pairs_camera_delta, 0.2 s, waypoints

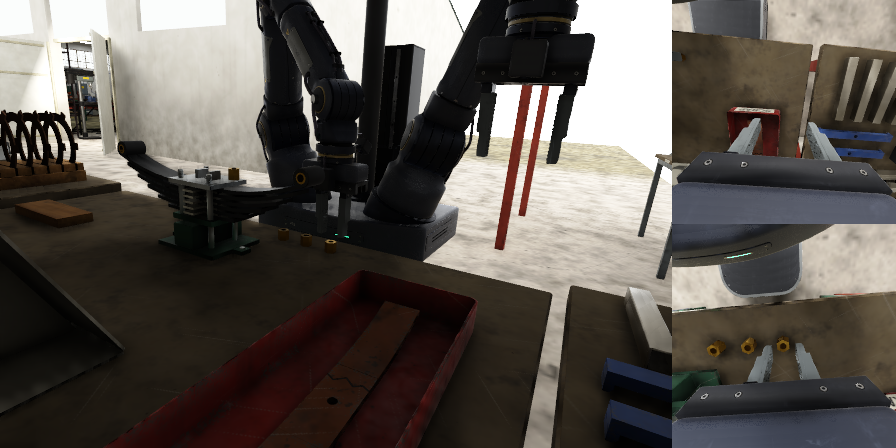R -7 7 736, -5 96 28, 85 18 -49, 32. L 213 -88 474, -5 96 28, 85 19 -49, 66. Base. Camera 258, 5 -96 -28

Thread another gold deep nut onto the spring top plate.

R: position x=-1 y=+15 z=+4 rotation rx=-0.1 ry=+0.0 rz=+0.1 | L: position x=+0 y=+0 z=+0
